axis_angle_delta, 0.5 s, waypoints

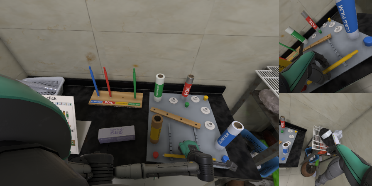R 452 -389 1299, 0 0 -100, 100 0 0, 96, tips 15 -12 123, 21 106 124, 4 106 125, -13 107 122, -28 104 102. L 394 -27 833, 0 0 -100, -89 -45 0, 24, tips 15 -28 125, 24 -67 126, 7 -66 125, -10 -40 66, -22 -39 60. Base. Head 31 45. Camera 71 42 1496, 60 37 -71, 52 -85 0

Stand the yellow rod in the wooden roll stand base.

right position: 0.0 0.0 0.0
left position: -0.1 -0.1 -0.8; rotation: -0.78 -0.43 -0.46 0.1; gripper: 1.3; thumb: 0.0 -0.5 0.0; index: 0.0 0.6 0.0; middle: 0.0 0.5 0.0; ring: 0.0 0.0 0.0; little: 0.0 0.0 0.0
base: 0.0 0.0 0.0
